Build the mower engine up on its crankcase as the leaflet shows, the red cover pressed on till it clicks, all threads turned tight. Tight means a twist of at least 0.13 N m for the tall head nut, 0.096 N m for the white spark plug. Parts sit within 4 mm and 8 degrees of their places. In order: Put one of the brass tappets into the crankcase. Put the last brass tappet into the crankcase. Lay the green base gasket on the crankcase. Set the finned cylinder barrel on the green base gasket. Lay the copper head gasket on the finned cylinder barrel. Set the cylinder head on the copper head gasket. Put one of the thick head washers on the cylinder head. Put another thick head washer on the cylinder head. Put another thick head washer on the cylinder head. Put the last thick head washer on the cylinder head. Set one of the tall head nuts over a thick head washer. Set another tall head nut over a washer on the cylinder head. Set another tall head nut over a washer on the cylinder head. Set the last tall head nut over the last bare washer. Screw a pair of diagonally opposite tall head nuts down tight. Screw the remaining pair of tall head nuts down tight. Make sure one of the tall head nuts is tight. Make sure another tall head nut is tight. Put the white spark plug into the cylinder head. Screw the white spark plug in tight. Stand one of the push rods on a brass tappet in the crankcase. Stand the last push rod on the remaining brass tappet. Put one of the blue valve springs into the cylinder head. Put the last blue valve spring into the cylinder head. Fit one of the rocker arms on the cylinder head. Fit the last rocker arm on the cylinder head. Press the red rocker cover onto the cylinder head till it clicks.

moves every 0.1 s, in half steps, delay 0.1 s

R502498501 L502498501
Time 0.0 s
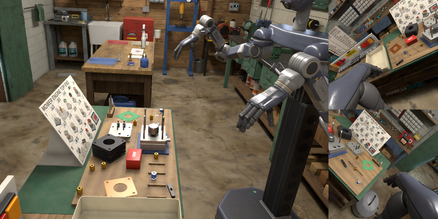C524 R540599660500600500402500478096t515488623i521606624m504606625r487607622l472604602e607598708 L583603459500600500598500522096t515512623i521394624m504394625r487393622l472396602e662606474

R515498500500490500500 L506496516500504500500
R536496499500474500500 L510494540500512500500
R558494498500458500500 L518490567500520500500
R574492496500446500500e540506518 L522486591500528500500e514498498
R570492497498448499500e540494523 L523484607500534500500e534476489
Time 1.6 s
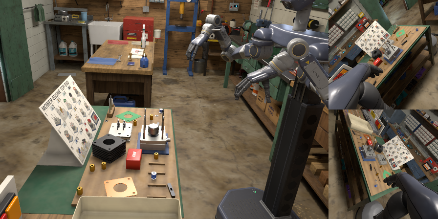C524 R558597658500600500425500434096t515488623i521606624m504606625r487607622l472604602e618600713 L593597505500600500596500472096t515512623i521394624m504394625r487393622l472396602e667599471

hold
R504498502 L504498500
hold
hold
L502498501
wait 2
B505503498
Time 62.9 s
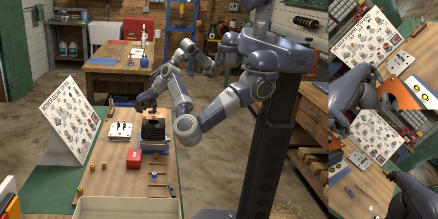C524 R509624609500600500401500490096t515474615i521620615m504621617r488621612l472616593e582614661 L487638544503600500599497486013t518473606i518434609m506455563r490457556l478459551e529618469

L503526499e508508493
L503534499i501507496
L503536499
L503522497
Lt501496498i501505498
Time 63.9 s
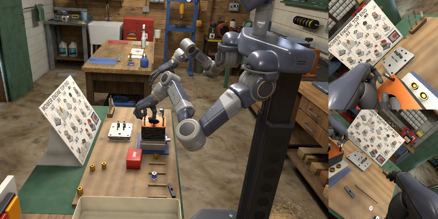C524 R509624609500600500401500490096t515474615i521620615m504621617r488621612l472616593e582614661 L487646544503600500599497486018t517477607i517431608m506456563r490457556l478458551e532621468

R500498496 L503494497t499503499i499496499m500501508r500502507l500501503
R486500483 L506472492m500500506l501502504
R467506467500502500500 L508446482501500503500m500500504r500500503l501502504
R442528449500504500500 L517428453500500504500m500500503r500500502l501501503e496474470
R426550435500504500500 L529422423500500504500r500500502e509476447
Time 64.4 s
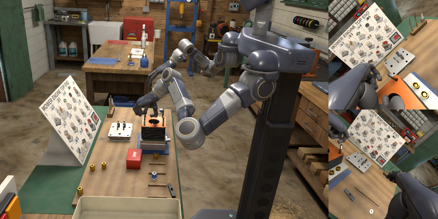C524 R504626605500600500400500491096t515474615i521620615m504621617r488621612l472616593e571613659 L489638541502600501599498486023t517480606i516427608m506457573r490459563l478461557e531618465

R421560427500504500500 L537440400l500500502e532494431
R420560424501506503500 L542464385t500501500i500499500r500500501e555508422
R420560426501506503500 L546480380r500501501e577518419
R419562428 L547488378e591522425
R421562429499504502500 L547490378498500499500e601524432
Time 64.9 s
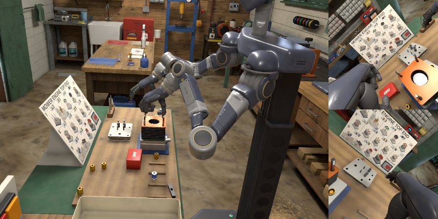C524 R478645583501600500400501495096t515474615i521620615m504621617r488621612l472616593e548616646 L499626508500600501599500486024t517481606i516426608m506457574r490460566l478461559e547620444

R420562430499506502500 L546490380e609522444
R424566435 L545490382e611522458
R434566441499504502500 L542492389e604520475
R453558459 L533496414e580518488
R471544478 L524502443e555514499
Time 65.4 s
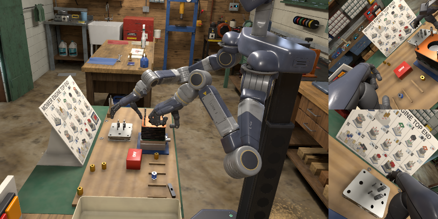C524 R460661567502600500400502499096t515474615i521620615m504621617r488621612l472616593e534618629 L509624480500600500599500486024t517481606i516426608m506457574r490460566l478461559e576626434

R487524494 L512504473
R497506501
hold
hold
hold
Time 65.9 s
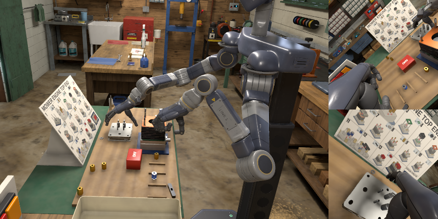C524 R457665566501600500400501499096t515474615i521620615m504621617r488621612l472616593e534619628 L511625474500600500599500486024t517481606i516426608m506457574r490460566l478461559e580627434

hold
hold
R501498503 L503498503
hold
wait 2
R504516502
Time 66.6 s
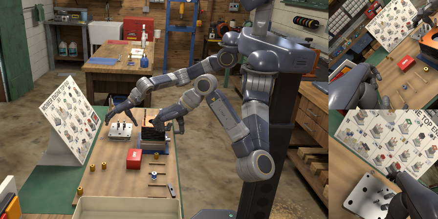C524 R457665566501600500400501499096t515474615i521620615m504621617r488621612l472616593e534619628 L511625475500600500599500486024t517481606i516426608m506457574r490460566l478461559e579627434

R504532500
R504536500501500503500
R504530502t500503501i500495503m500495503r500496503l500496504
R502518501t500505503i500494504m500494504l500495504
R502506501t500505503i500495504m500495504r500495503l500495504
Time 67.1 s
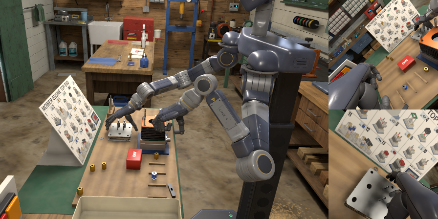C524 R458673566500600500400500499096t515475616i521617617m504618619r488619614l472613596e536623627 L511625474500600500599500486024t517481606i516426608m506457574r490460566l478461559e579627434

Ri500495503m500495503r500495503l500493505
Ri500499501m500494503r500496503l500492505
Rt500502501i500499500m500494503r500496503
Rt500503502m500499500r500496503
Rt500504502m500500499r500495503l499500500
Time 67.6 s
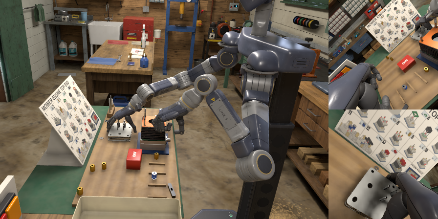C524 R457673566499600500400499499096t515481619i521614619m504612623r488612619l472601604e536623627 L511625474500600500599500486024t517481606i516426608m506457574r490460566l478461559e579627434

Rt500506503r500499500l500501500
Rt500505503l500504498
Rt500504502
Rt500505502
hold
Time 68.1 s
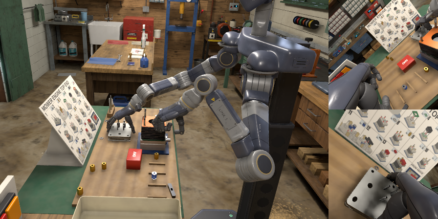C524 R458673566500600500400500499096t515488623i521615619m504613622r488613619l472605602e536623627 L511625475500600500599500486024t517481606i516426608m506457574r490460566l478461559e579627434

Rt500506502i500496502m500498501
Rt501523504i500487504m500493501r500496501
Rt501540503i500479506m500488502r500494502
R502500501t501545502i499478506m500486502r500493502
Rt501541501i499478506m500486502r500492502
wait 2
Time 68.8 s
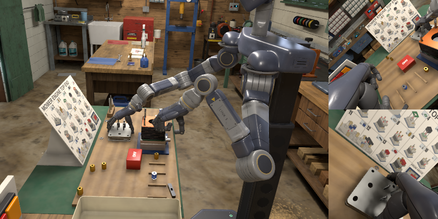C524 R458673566499600500400499498096t515494624i521613620m504612622r488612619l472605602e536623627 L511625475500600500599500486024t517481606i516426608m506457574r490460566l478461559e579627434

R502494501
R502486501e492488503
R502468501
R501444503
R502424501t498539501i500477506
R505408498e479466508
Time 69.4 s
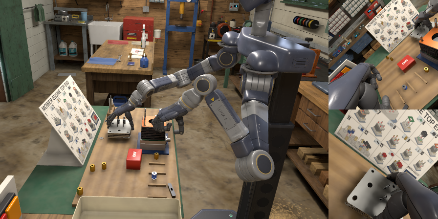C524 R458664566500600500400500499096t516494624i520613620m503612622r487612619l472605602e534619628 L511625475500600500599500486024t517481606i516426608m506457574r490460566l478461559e580627434

R517398492e477460507
R529394489e478460505
R541388483e477458503
R546382481e471452496
R552382478t497539501m501485502r501492502e470448493
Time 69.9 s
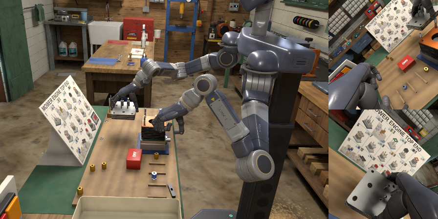C524 R467633562499600500400499499096t516494624i521613620m503612622r487612618l472605602e528608629 L511625475500600500599500486024t517481606i516426608m506457574r490460566l478461559e579627434

R560390475e471450487
R580416464e474462479
R600444455e477478470
R607462454e477472470
R598470459500500500500e475446478
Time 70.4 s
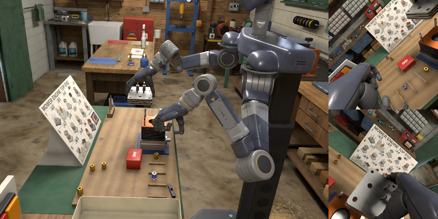C524 R488616552499600500400499499096t514493624i521612620m504612622r488612618l472605602e521598623 L511625475500600500599500486024t517481606i516426608m506457574r490460566l478461559e579627434

R573484470e480444486
R549500480e487458494
R524514491e496470505
R510522498500500500500e500474513
R504524502e502478514
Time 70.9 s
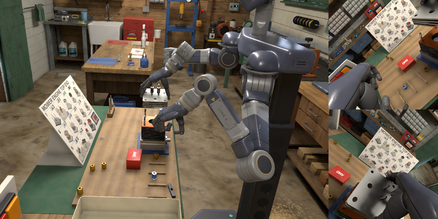C524 R499619547499600500400499499096t514493624i521612620m504612622r488612618l472605602e518587623 L511625474500600500599500486024t517481606i516426608m506457574r490460566l478461559e579627434

R504524502e503496508
R504524502e503506508
R504520502t500539501i499479505r500492503
R502510501
hold
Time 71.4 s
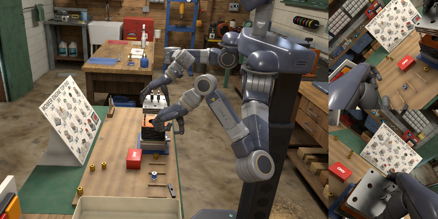C524 R499626547499600500400499499096t514493624i521612620m504611622r488612619l472605602e519588624 L511625474500600500599500486024t517481606i516426608m506457574r490460566l478461559e579627434

Rr500491503
hold
R504494502
R504498502
R504504502r501490503
R502506501497500501500
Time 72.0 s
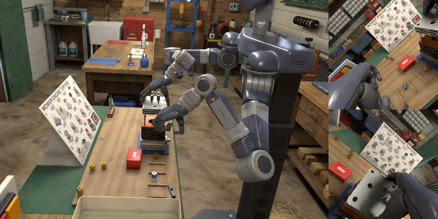C524 R499627547499600500400499499096t514493624i521612620m504611622r488611619l472605602e519588624 L511625474500600500599500486024t517481606i516426608m506457574r490460566l478461559e579627434

R502504501
R504504502
R504506502499502502500
R502506501
R502504501
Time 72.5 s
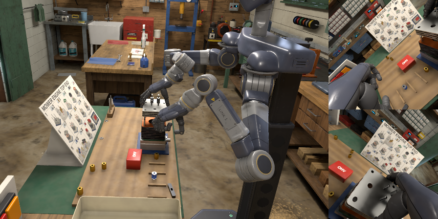C524 R499630546498600499400498500096t514492624i521611620m504611622r488611619l472605602e520591625 L511625474500600500599500486024t517481606i516426608m506457574r490460566l478461559e579627434

R504506502
R504506502
R504504502
R504500502
hold
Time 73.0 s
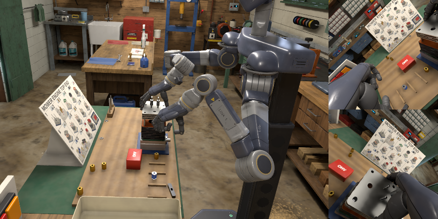C524 R499633546498600499400498499096t514493624i521612620m504611622r488611619l472605602e520592625 L511625474500600500599500486024t517481606i516426608m506457574r490460566l478461559e579627434

R504494502t501539501
hold
R504496502
R504510502
R504528502e505514509
R504532502e505512504
R504526502e504512506
